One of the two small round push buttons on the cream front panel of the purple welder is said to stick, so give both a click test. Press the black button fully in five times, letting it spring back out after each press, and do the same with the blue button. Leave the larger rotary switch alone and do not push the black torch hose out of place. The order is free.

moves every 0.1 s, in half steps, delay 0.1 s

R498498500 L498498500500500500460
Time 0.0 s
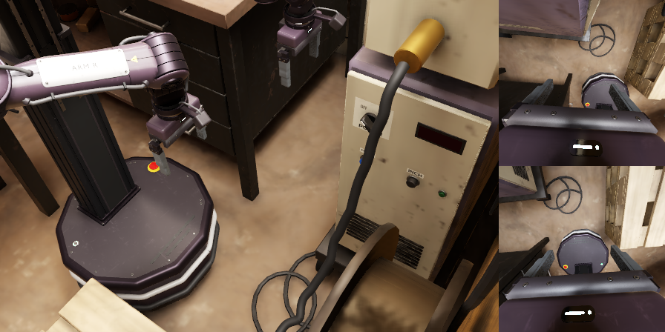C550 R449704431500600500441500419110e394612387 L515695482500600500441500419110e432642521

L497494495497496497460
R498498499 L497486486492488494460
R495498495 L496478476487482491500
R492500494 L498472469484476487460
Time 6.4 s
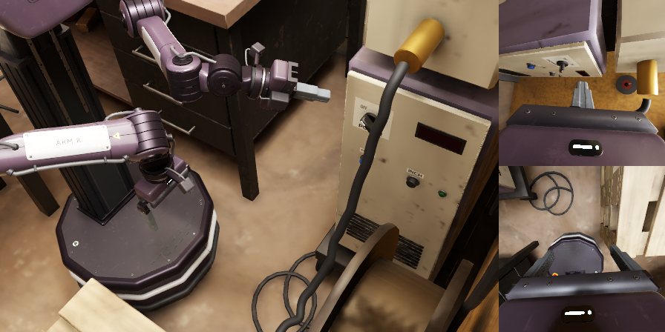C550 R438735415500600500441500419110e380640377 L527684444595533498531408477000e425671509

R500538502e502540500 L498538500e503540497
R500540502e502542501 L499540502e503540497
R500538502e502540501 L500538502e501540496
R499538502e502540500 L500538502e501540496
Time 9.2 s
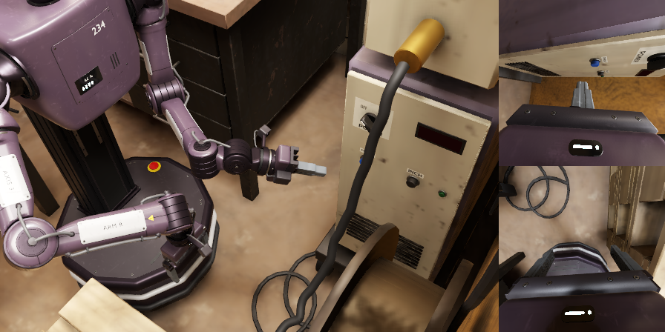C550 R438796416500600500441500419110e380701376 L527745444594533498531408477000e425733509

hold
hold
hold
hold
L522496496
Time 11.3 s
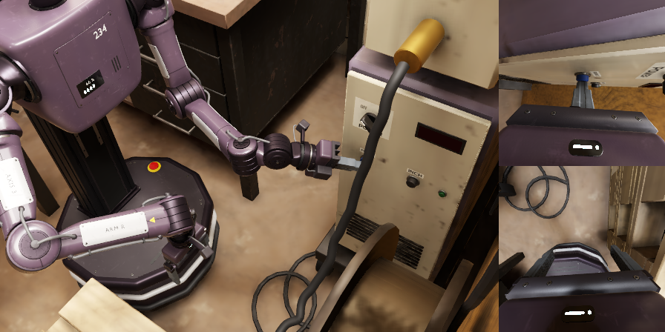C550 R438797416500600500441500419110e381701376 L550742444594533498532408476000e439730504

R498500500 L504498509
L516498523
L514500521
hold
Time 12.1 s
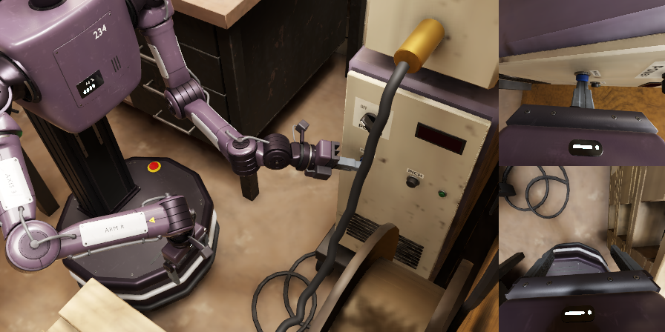C550 R438797416500600500441500419110e380701376 L549742444594533498532408476000e438730504

L507498511
L516498523
L514498521
hold
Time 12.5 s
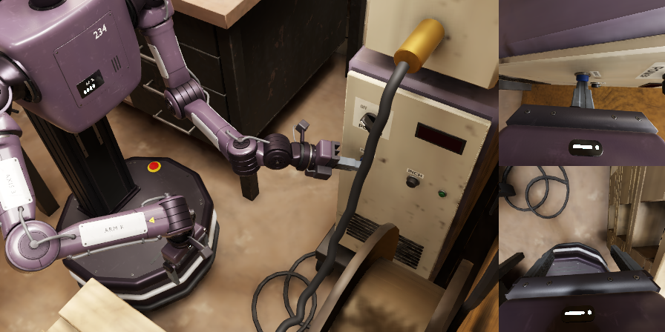C550 R437796415500600500441500419110e380701376 L550742445594533498531408476000e438731505

L498498499
L488498486
L486498485e503496489
hold
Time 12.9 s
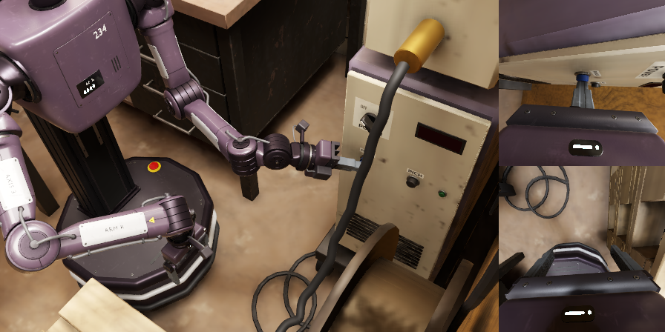C550 R438797416500600500441500419110e380701376 L549742444594533498532408476000e438730504

L507498513
L516498523
L513500519
hold
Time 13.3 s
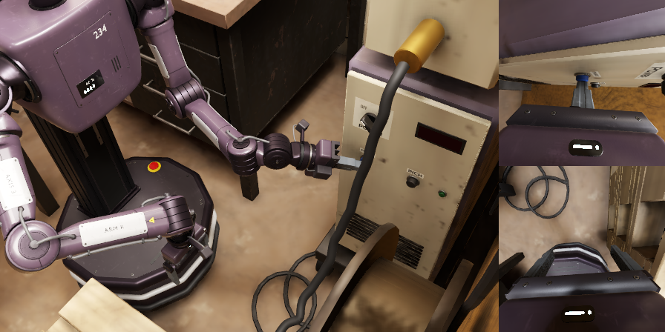C550 R437796415500600500441500419110e380701376 L550742445594533498531408476000e439731506

L498500499
L488500486
L488500485
L495498495
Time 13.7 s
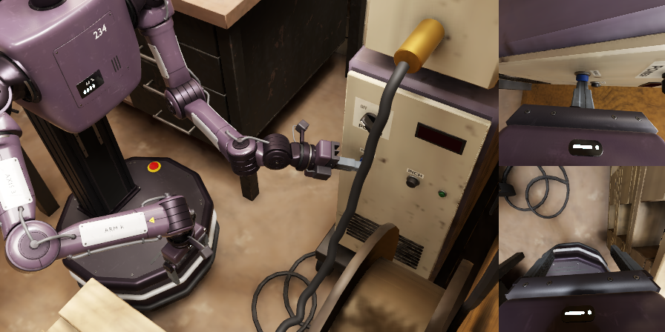C550 R438797416500600500441500419110e380701376 L549742444594533498532408476000e438730504

L507496513
L517498527
L514500521
hold
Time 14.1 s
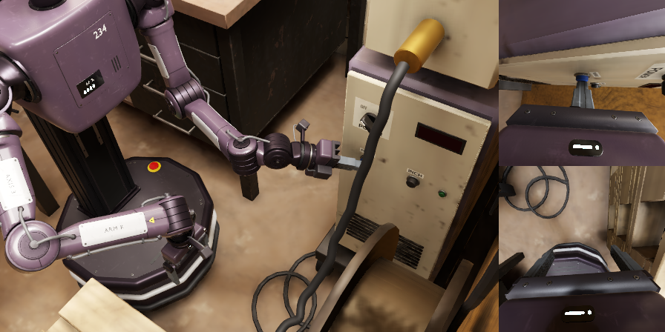C550 R437796415500600500441500419110e380701376 L550742445594533497531408476000e439731505

hold
L507500511
L505500511
L496500499
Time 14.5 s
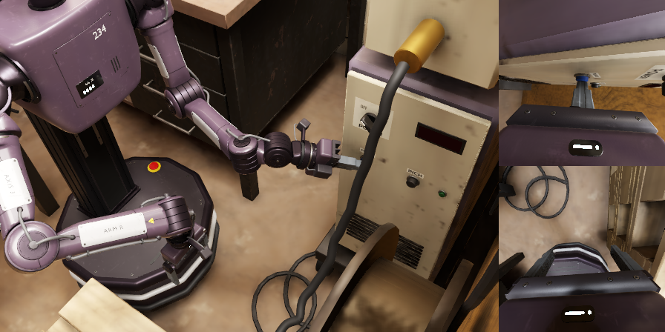C550 R437797415500600500441500419110e380701376 L550742445594533497531408476000e439731506

L487500483
L494500469
L515498461
L541498452e543470452
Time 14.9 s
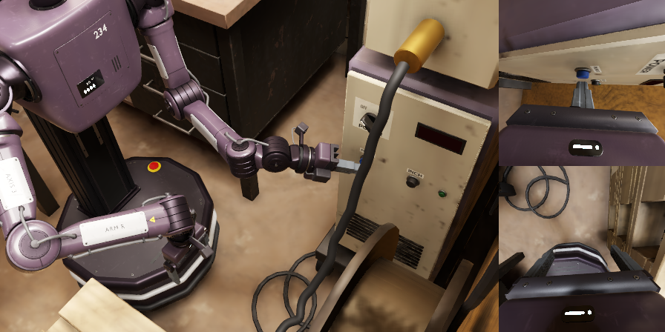C550 R438796416500600500441500419110e380701376 L549742442595533498531408476000e439730502

L560498443e557456440
L571498445e562446437
R500498502 L571498453498500500500e561440441
L558498469
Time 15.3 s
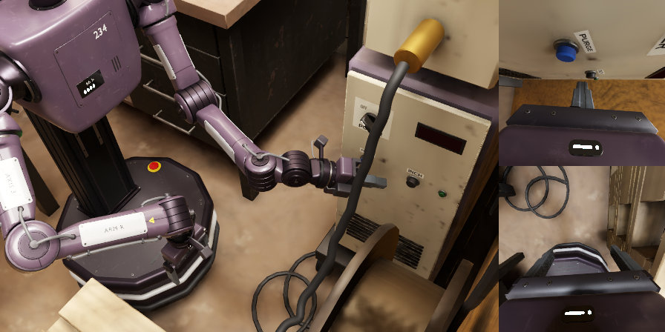C550 R438797415500600500441500419110e380701376 L562742430595532499531408476000e450721490

R500498502 L543496483
L529498501
L520498515
L516498521
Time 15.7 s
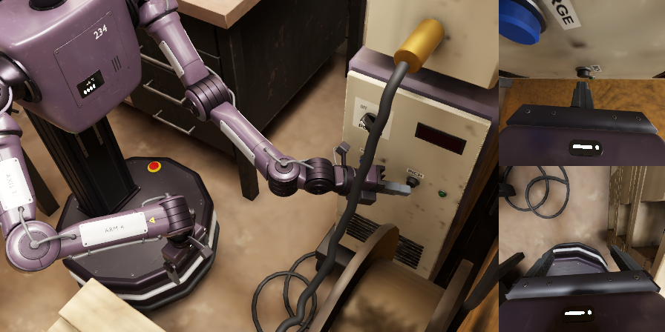C550 R438796416500600500441500419110e380701376 L573742426594533499532408477000e458712484

L511496518
L505498513
hold
L505498511
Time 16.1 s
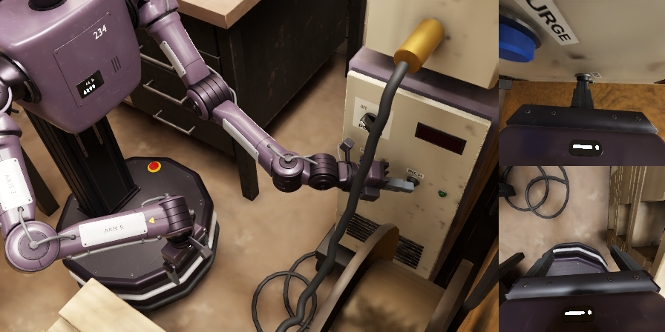C550 R437797415500600500441500419110e380701376 L574742428594533498532408477000e458713485

L505498513
L505498511
L496498501
L489498488
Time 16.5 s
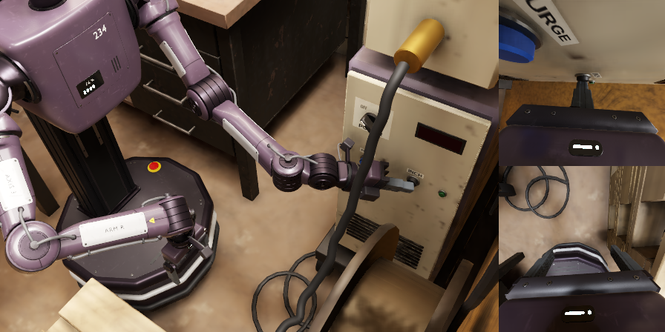C550 R438797416500600500441500419110e380701376 L574742428594533497532408477000e458713485

R498498500 L486498485
hold
L505496511
L514498523
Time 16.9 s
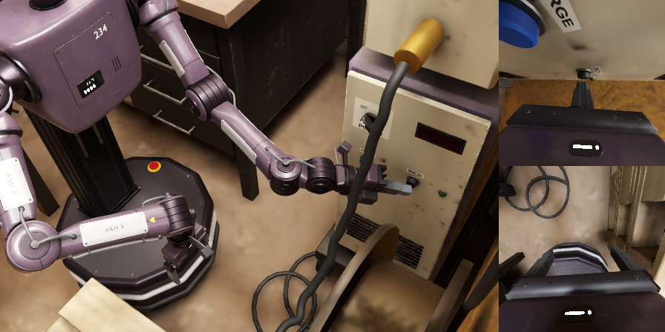C550 R438796416500600500441500419110e380701376 L573742426594533499532408477000e458712483

L513498519
R500500502 L505498513
L498500499
R500498502 L488500486
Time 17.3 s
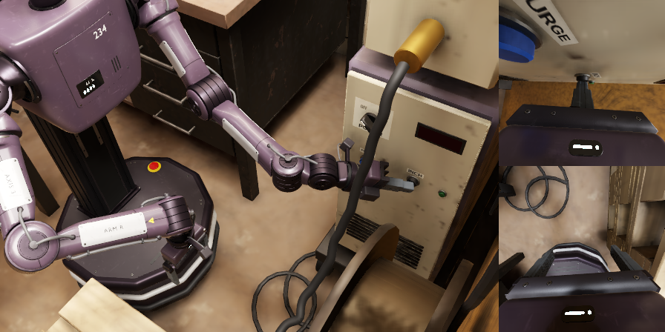C550 R437797415500600500441500419110e380701376 L574742428594533498531408477000e458713485

L486498485
L493496496
L505496513
L515498525
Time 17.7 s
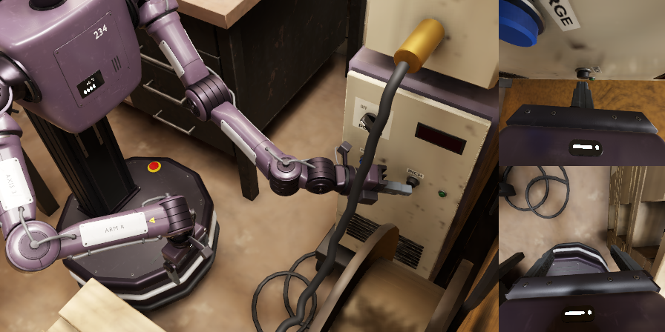C550 R438796416500600500441500419110e380701376 L573742426594533498531408477000e458712484

L514498521
L505498511
R500500502 L495498497
L488498486
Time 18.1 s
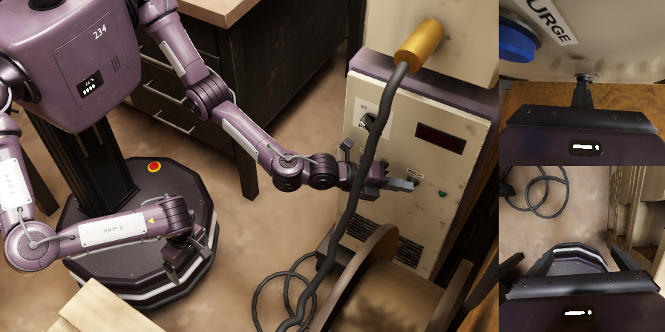C550 R437797415500600500441500419110e380701376 L574742428594533498531408477000e458713484

L486498485
L493498496
R498498500 L505498511
L517498525
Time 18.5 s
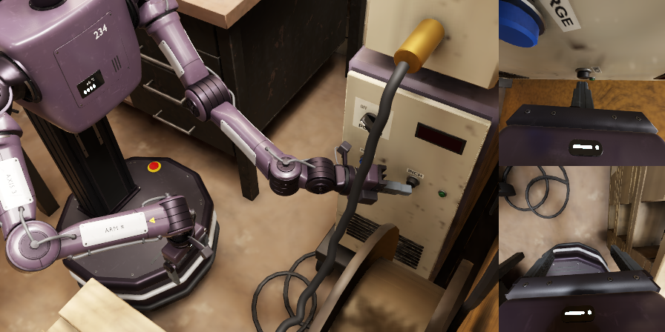C550 R438797416500600500441500419110e380701376 L573742426595533499531408477000e458712483

L514498521
hold
L496498499e509490496
R500498502 L488498486e507486488
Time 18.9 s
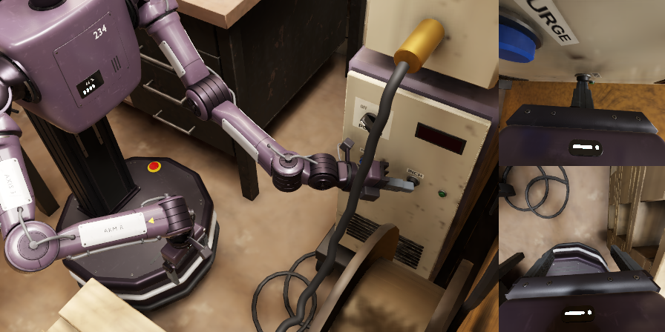C550 R437797415500600500441500419110e380701376 L574742428594533498531408477000e458713485

L488498486
hold
R500498500 L505496513
L515498527
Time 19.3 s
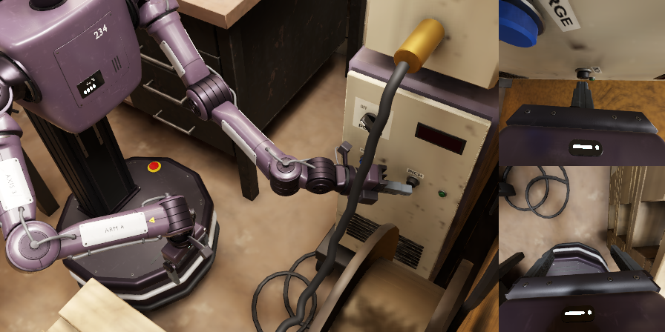C550 R438797416500600500441500419110e380701376 L573742426595533498531408477000e458713484

L514500521
L507500513
hold
L507500511
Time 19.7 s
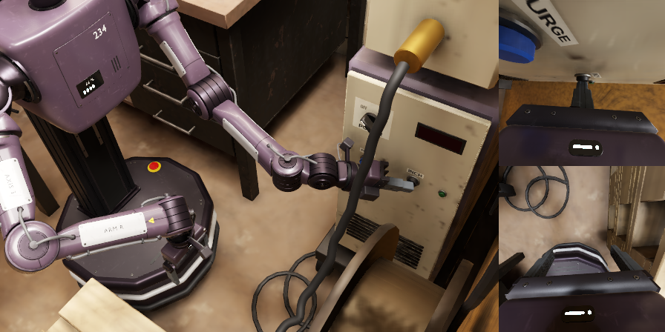C550 R437796415500600500441500419110e380701376 L574742428594533497531408477000e459714486

R500498502 L504500509
L496500499
L484500486500498500540
L464498489500500500540
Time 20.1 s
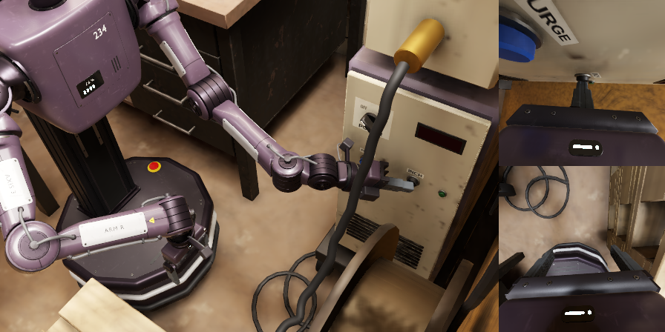C550 R438796416500600500441500419110e380701376 L574742427594533498531408477000e458713484

L449496503500500500540
L429498520500502500540
R500500502 L410498529500508500540
L403500531500512500540e442558573
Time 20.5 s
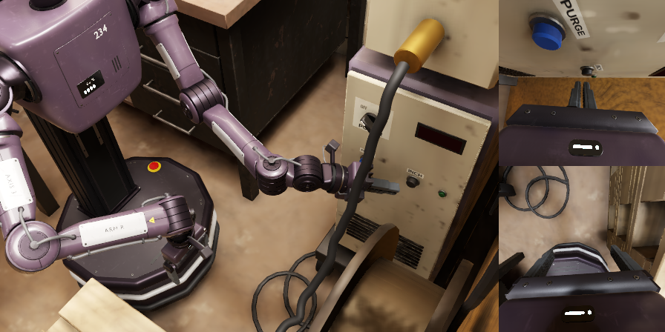C550 R438796415500600500441500419110e380701376 L561742429594533497531408476019e446723492

L402498527500514498540e450548579
R498498500 L402500521500516500540e447538574
R498498500 L403500516500518500540
L413498514500518498540
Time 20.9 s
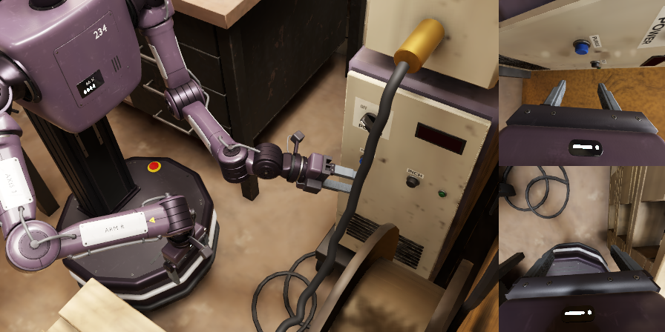C550 R437796416500600500441500419110e380701376 L539742434593533485529408473076e434732509

L424500511500516498526
L444500508500512500500
L466498505502508500500
L484498502
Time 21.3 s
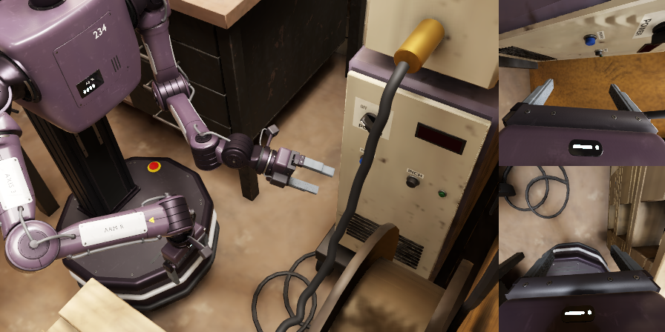C550 R438796416500600500441500419110e380701376 L525742436591533476525408470110e427734517

L494498501500502500500
hold
L500500502
hold
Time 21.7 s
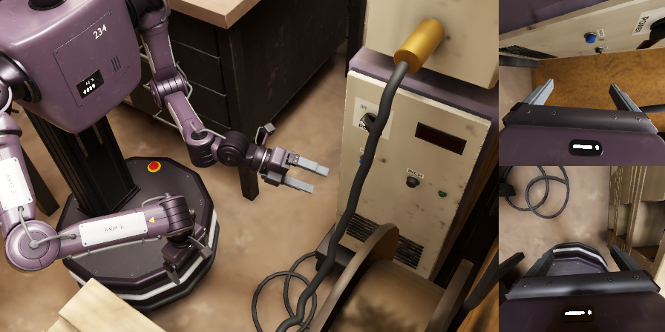C550 R438796416500600500441500419110e380701376 L523742436591533474525408469110e426735519

hold
hold
hold
hold
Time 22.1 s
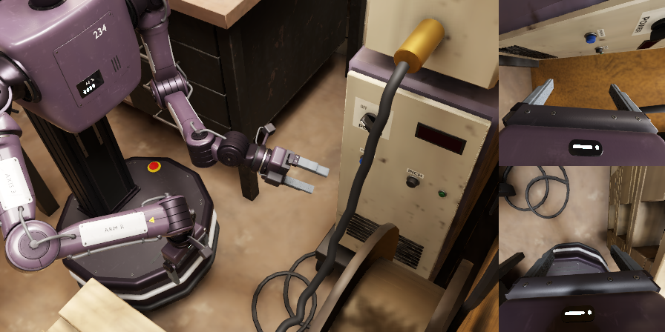C550 R438796416500600500441500419110e380701376 L523742436591533474525408469110e426735519

hold
hold
hold
hold
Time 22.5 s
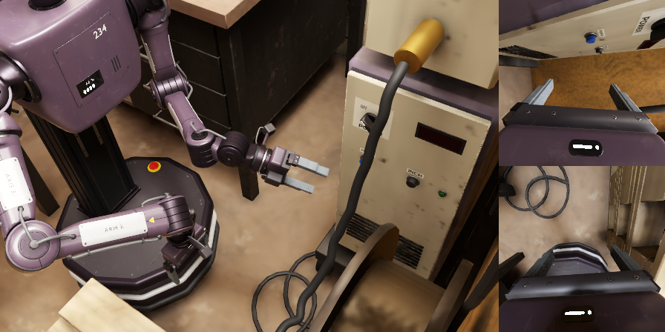C550 R438796416500600500441500419110e380701376 L523742436591533474525408469110e426735519

done
